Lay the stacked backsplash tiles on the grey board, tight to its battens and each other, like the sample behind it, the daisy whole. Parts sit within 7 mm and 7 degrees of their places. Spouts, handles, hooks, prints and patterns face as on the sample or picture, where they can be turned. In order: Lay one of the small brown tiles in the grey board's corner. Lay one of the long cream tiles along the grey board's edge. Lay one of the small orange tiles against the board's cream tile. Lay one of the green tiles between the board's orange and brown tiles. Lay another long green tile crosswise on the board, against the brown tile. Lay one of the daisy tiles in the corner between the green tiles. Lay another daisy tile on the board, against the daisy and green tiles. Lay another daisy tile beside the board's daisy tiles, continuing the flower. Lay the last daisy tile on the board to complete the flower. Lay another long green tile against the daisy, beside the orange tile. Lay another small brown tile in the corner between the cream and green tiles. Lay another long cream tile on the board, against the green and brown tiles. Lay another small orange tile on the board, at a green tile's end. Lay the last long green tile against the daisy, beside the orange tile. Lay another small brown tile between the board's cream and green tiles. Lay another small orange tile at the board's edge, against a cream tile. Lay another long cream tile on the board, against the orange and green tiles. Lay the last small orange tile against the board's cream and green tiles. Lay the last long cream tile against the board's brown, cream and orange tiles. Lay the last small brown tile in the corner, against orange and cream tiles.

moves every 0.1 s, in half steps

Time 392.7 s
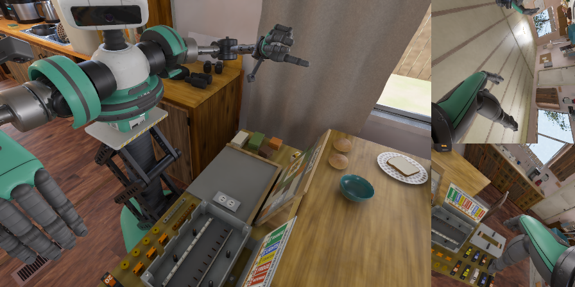C541 R441565292500600499585499448096t515488623i521606624m504606625r487607622l472604602e355567323 L547549393563504422560562551096t515512623i524395624m506394625r490460566l478461560e508586520

L530636566518482629500
L519648559529472605500
L509654561536464585500
L496648569539462572500
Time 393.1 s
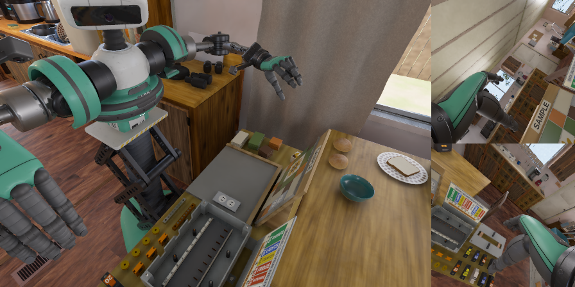C541 R441565292500600499585499448096t515488623i521606624m504606625r487607622l472604602e355567323 L551577405551557436498576565096t515512623i524395624m506394625r490460566l478461560e500583532

L484638576536460565500
L476622582536460559500
L470608582533460551500
L464594580532464545500
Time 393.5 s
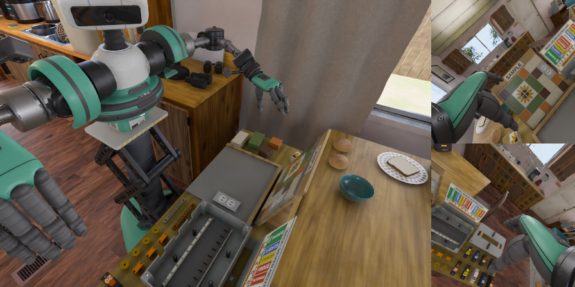C541 R441565292500600499585499448096t515488623i521606624m504606625r487607622l472604602e355567323 L546609424528591469444541572096t515512623i524395624m506394625r490460566l478461560e494579538

L465580576530466540500
L467564570527468532500
L467550562522472526500
L472538551519478520500
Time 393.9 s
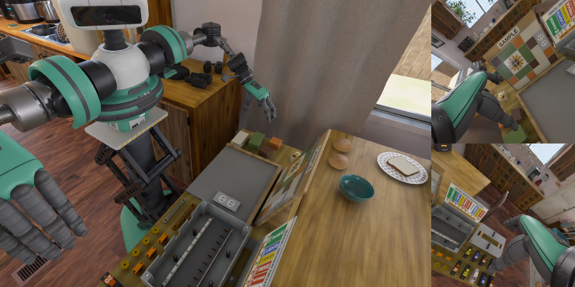C541 R441565292500600499585499448096t515488623i521606624m504606625r487607622l472604602e355567323 L538624440509599491422513561096t515512623i524395624m506394625r490460566l478461560e490575542

L476528541516484517500
L484518529512488512500
L490510517507492506500
hold
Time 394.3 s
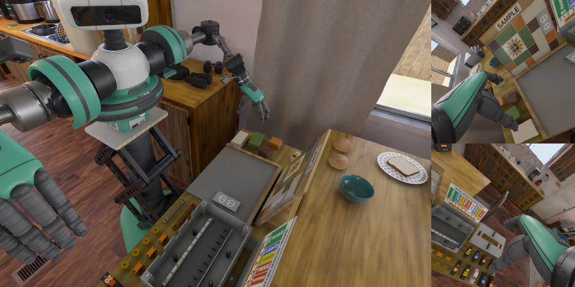C541 R441565292500600499585499448096t515488623i521606624m504606625r487607622l472604602e355567323 L534629447500600499416500554096t515512623i524395624m506394625r490460566l478461560e488574542

hold
hold
hold
L509510501500504500500t500498501i500505501m500502500
L522524500500508500500t500493501i500511501m500508500
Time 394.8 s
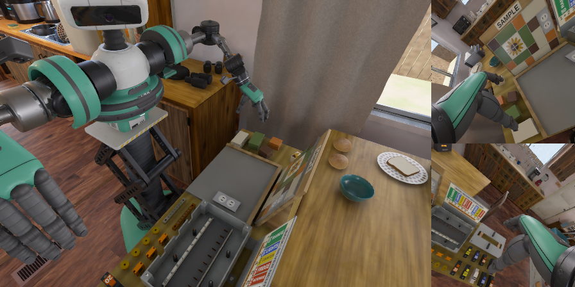C541 R441565292500600499585499448096t515488623i521606624m504606625r487607622l472604602e355567323 L534629447500600500416500554096t515512623i524396625m506394625r490460566l478461560e488574542

L539546501500514500500t500489501i500514501m500512500
L556564500500520500500t500488501i500512500m500512500
L565578501500522500500t500487500i500511500m500512500
L565584501500522500500t500488500i500504500m500512500
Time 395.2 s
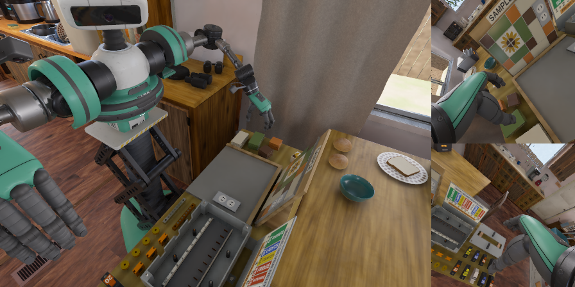C541 R441565292500600499585499447096t515488623i521606624m504606625r487607622l472604602e355567323 L545641447500600500424500564074t515498625i524412626m506408625r490460566l478461560e492579540

L561586500500522500500t500495500i500504500m500505500
L555586501499520498500t500495500i500503500m500505500
L544588501499516498500t500493500i500504500
L533584501499512498500t500499500i500501500
